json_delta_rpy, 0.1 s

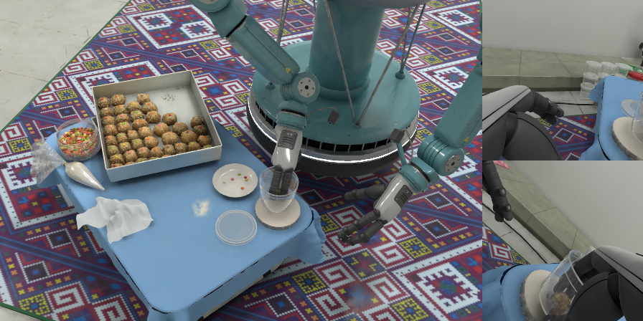R 402 -55 39, 21 -1 -98, 98 -4 21, 30, tips 16 24 124, 21 68 125, 4 70 125. L 428 90 38, 3 -75 -66, -100 -4 0, 95, tips 15 8 124, 21 -102 125, 4 -102 126. Camera 1102 39 851, -67 -18 -72, -28 96 2

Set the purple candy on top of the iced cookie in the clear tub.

{"right": {"position": {"x": 0.7, "y": -1.2, "z": 1.0}, "rotation": {"roll": -0.1, "pitch": 0.0, "yaw": -1.3}, "grip": 0.16, "thumb": {"thumb_x": -1.4, "thumb_y": 0.4, "thumb_z": -0.3}}}
